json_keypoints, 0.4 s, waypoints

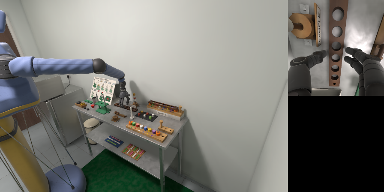R 896 -159 886, -2 0 -100, -95 -30 2, 54, tips 0 -39 177, 15 37 178, -15 37 178. Base. Camera 197 -1514 1702, 53 73 -43, 79 -61 -8
{"arm": {"points": [898.7, -159.5, 1006.3, 931.5, -148.1, 885.7, 861.2, -170.0, 887.0], "thumb": [0.0, -39.0, 176.6], "index": [15.2, 37.3, 177.8], "middle": [-15.2, 37.2, 178.1]}, "base": [0.0, 0.0, 0.000]}

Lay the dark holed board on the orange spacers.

{"arm": {"points": [897.8, -159.4, 993.8, 918.8, -151.8, 873.5, 872.4, -166.2, 874.3], "thumb": [0.0, -30.4, 176.7], "index": [15.2, 30.2, 177.8], "middle": [-15.2, 28.8, 178.1]}, "base": [-0.1, -0.1, 0.000]}
